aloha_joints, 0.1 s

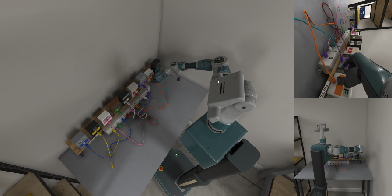R joints 82 49 -112 74 -19 33 33, 652 -174 152, 67 20 -71, -27 96 1, 16, tips 15 25 125, 15 69 125, 6 43 74, -10 40 66, -22 40 59. Torso joints 812. Base. Camera 30 368 1119, 44 -33 -83, -60 -80 0
[1.436, 0.858, -1.953, 1.297, -0.323, 0.569, 0.571, 0.16, 0.015, 0.025, 0.125, 0.015, 0.069, 0.125, 0.006, 0.043, 0.074, -0.010, 0.040, 0.066, -0.022, 0.040, 0.059, 0.812, 0.000, 0.000, 0.000]

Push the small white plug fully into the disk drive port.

[1.453, 0.870, -1.967, 1.349, -0.335, 0.541, 0.587, 0.14, 0.015, 0.028, 0.124, 0.015, 0.068, 0.125, 0.006, 0.043, 0.074, -0.010, 0.040, 0.066, -0.022, 0.040, 0.059, 0.812, 0.000, 0.000, 0.000]
